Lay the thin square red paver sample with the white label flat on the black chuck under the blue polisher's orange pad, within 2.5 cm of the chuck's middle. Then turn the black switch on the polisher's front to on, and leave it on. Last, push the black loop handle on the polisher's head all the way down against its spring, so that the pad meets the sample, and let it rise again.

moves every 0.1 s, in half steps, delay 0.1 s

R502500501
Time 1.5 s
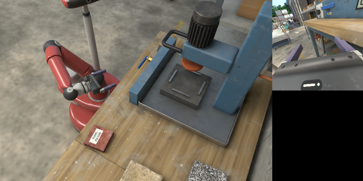C554 R462753458585506552552497415110e374744505

R501500498500502500500
R499500496501506498500
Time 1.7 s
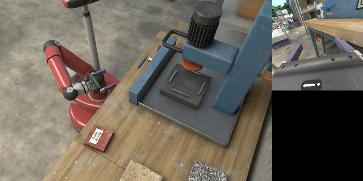C554 R462753458585506552552497415110e374744506

R496500492500512494500
R494498487501518490500
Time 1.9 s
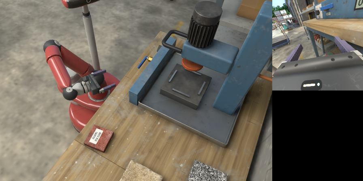C554 R462753457587505549549496413110e374744506

R491496482502524488500
R491494478501530485500
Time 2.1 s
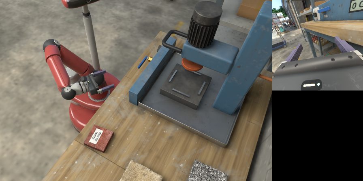C554 R461753456591501542542495410110e372745509

R491490476501534485500
R490488473500536487500
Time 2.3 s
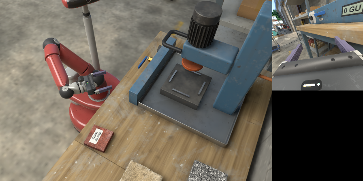C554 R460752453595496531531493405110e370746513

R492486472499536489500
R492482472499534489500
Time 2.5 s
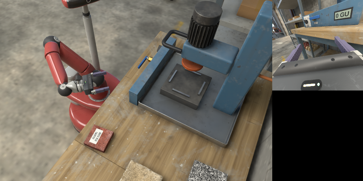C554 R458751450598492518518492402110e370747519

R493480470501536492500
R494480468500536494500
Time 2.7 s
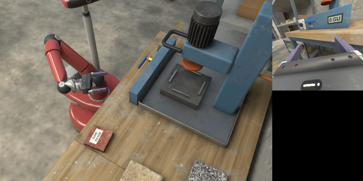C554 R457749447599488506505491401110e369748524

R494478468500536494500
R494476468502536494500
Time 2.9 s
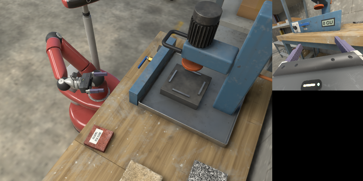C554 R457747444599486493491491401110e371749529

R494476466501538496500
R492476466503538499500
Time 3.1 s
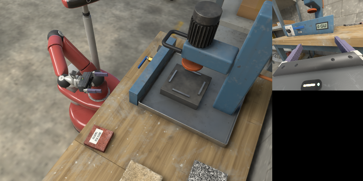C554 R456744441596484479478492403110e372749534

R493476464503536499500
R494476462503536499500
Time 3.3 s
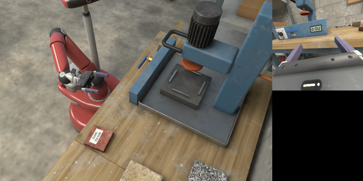C554 R455741437593484466464493407110e375749539

R494476460504538499500
R492476460506538500500
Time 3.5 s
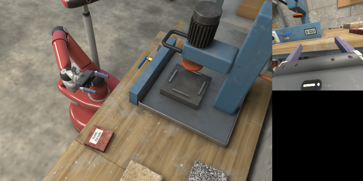C554 R454740434589484457455494411110e377748543

R492478460508536501500
R496480456508536503500
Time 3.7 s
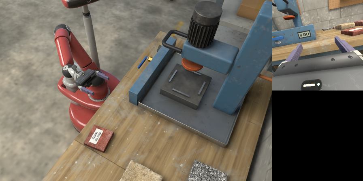C554 R453736429580486441440496420110e381747546

R496480454508536503500
R497482453510536501500
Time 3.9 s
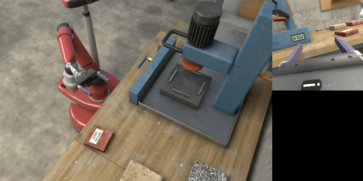C554 R452734424571488431430498428110e385746548

R497484453513536500500
R499486451513534500500
